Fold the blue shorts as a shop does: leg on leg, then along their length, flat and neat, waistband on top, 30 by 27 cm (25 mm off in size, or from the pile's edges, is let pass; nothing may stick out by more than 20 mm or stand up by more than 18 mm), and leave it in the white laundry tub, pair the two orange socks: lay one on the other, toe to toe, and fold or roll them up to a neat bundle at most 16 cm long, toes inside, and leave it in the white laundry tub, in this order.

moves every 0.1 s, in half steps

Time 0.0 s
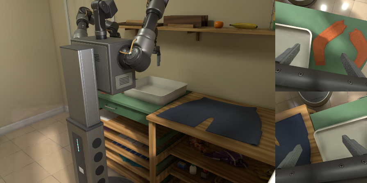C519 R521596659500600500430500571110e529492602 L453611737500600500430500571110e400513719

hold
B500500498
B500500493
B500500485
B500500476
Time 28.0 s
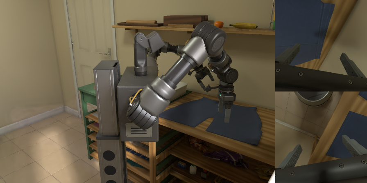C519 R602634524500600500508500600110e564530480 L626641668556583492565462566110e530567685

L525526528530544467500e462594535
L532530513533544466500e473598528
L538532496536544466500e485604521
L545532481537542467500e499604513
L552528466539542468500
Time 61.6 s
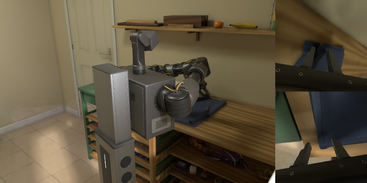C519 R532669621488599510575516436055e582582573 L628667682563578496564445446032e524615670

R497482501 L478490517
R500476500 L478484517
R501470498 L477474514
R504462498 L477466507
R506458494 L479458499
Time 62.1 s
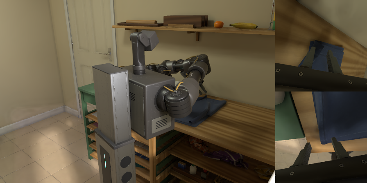C519 R532663621488599510575516436055e582578572 L622662685563578496564445446032e519613675

R511460490 L481452493
R517464485 L485450486
R520470484 L489456484
R515480488 L493474489
L499490494
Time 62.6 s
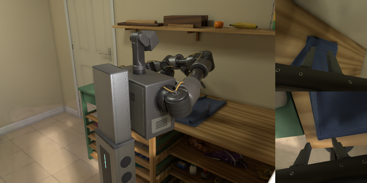C519 R535655618488599510576516436055e586573568 L619652683563578497564446446032e516609677

hold
L500500500
hold
R501500498500502500524 L498498496499498502538
R507500497498508499500 L493496493496494502500
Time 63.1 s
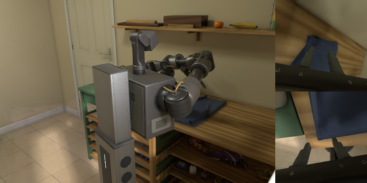C519 R535655618488599510575516436065e586573568 L618652683562578497565446447045e516609677

R510498495498514499500 L487494490495488504500
R514498492498516499500 L482494487494486506500
R515498491498518499500 L482492484493484507500
R517498492498520499500e510492492 L480492483493482507500
R517498492497522501500e506480490 L480490483492482509500e498484503
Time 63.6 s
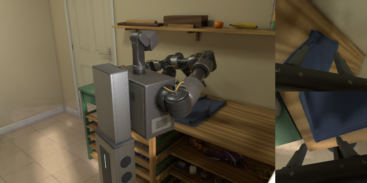C519 R539654616490599510566514426079e588572567 L615650679559581500573446458070e515609678

R519496493497524501500e506478487 L477490481490480508500e493474503
R520496491497524501500 L477490481490480508500e493466507
R521496489498526499500 L475490480489478510500e498468503
R522498488498526499500e509498494 L473490479489478510500e499468502
R522498488496528500500e513500491 L473490476489476510500e500468500
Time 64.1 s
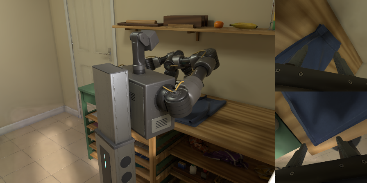C519 R544654614492599510546512412079e590569564 L608648674552585503584450479070e514602679

R524496489496528500500e512496489 L472490478488476511500e500466500
R524494489496530500500e508482486 L472486478488476511500e503462499
R524496489498530499500e506478487 L470486476488476511500e502462497
R525496487498530499500 L469488474488474511500e502462497
R525496487497530501500 L469488474488474511500e503460495
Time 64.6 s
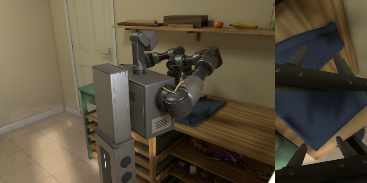C519 R550653611495599509522510403079e593567561 L600645668543590505590457503070e514593679

R526496488496530500500 L471488475488474511500e504458493
R526498488496532500500 L471488475488474511500e501462494
R526496488496532500500e509492489 L468488475488472511500e501462494
R524496489496530500500e506482487 L469488474488472511500e501464494
R524496489496530500500e503478488 L471488475488474511500e500464493
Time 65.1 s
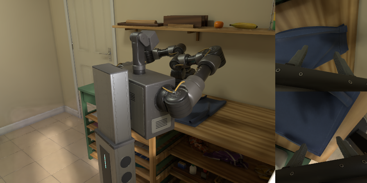C519 R556652608497600507498507400079e595565558 L594642663534594505590466525070e514583678

R525496487497530501500 L469488474485474512500e500466493
R525496487498530499500 L470488476486474510500e497466493
R524496489497530498500 L471488475488476511500e494466494
R524496489496530500500 L472488478488476511500e498466492
R524496489496528500500 L472488478488476511500e495466492
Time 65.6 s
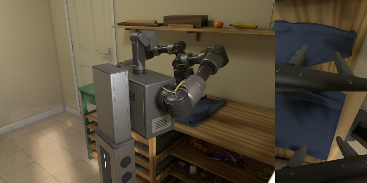C519 R562651605499600504472504404079e598564555 L586639657524597501585478548070e513575676

R522498488497528501500e504484486 L473488479489476510500e495466492
R521498489498526499500e499478487 L474490477489478510500e494466491
R520496491498526499500e502484489 L475488480489478510500e493468493
R517496492497524501500 L475490480490480508500e493470493
R519498493497522501500 L478492482492482509500e491470492
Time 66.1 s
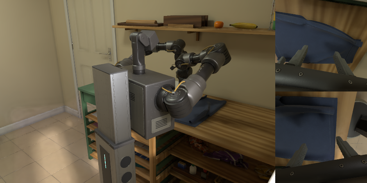C519 R567650603499600502450502414079e599561553 L579637651516599496574491566070e511567674

R519498493497520501500 L480494483492482509500e493474493
R517498492498520499500 L482490484493484507500e492478495
R514496492498518499500 L481492486491484506500e492484497
R511498493498516499500 L482494487494486506500e492486497
R509498496498512499500 L487496490495490504500e495488497
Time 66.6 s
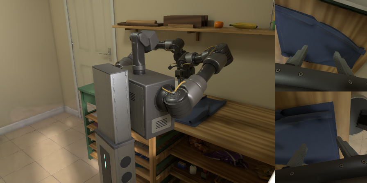C519 R571650601500600500437500422079e601561551 L575635648511599492565499576070e509562673

hold
hold
hold
R501520498
R503542499
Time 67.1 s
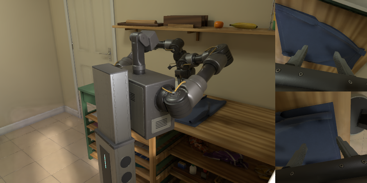C519 R572652601500600500436500423079e601562551 L574635647511599491564500577070e509561673

R504556500
R504554500
R503554499
R503552499
R505542496
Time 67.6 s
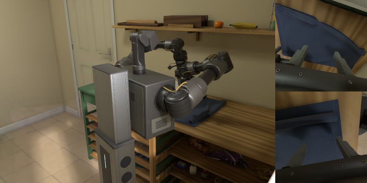C519 R572666601500600500436500423079e604572554 L574635647511599491564500576070e509561673

R509530494
R510524492
R510520492
R513512487
R518506486
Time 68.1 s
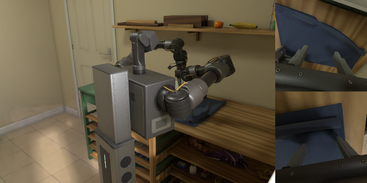C519 R575671599500600500436500423079e606576553 L575635647511599491564500576070e509561673

R521500482
R521500482e513492482
R521500482
R520500484
R520500484
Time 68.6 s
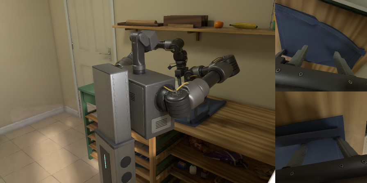C519 R580671594500600500436500423079e610575548 L574635647511599491564500576070e509561673

R521500482
R521500482
R520500484
R518500486
R517500485
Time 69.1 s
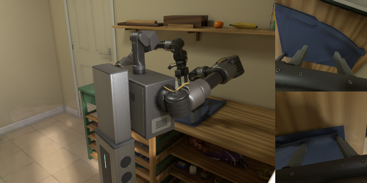C519 R585671590500600500436500423079e613575544 L575635647511599491564500576070e509561673

R517500485
R517502485
R518502486
R518502486
R518500486
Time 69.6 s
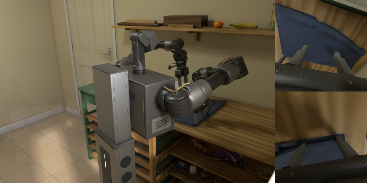C519 R590671587500600500436500423079e616575539 L575635647511599491564500576070e509561673

R517500485
R517500485
R517500485
R517496487
R515492488
